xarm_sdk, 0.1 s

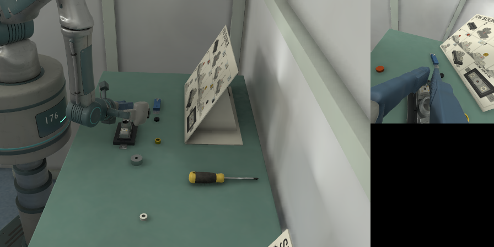R 384 117 908, -1 92 -40, 100 4 7, 7. Camera 1051 -894 1601, -35 77 -53, 90 43 3
arm.set_servo_cartesian([383.8, 117.4, 907.6, 170.3, -65.9, 101.4])
arm.set_gripper_position(70)

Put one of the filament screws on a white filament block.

arm.set_servo_cartesian([383.7, 117.1, 905.7, 169.4, -65.7, 102.2])
arm.set_gripper_position(0)
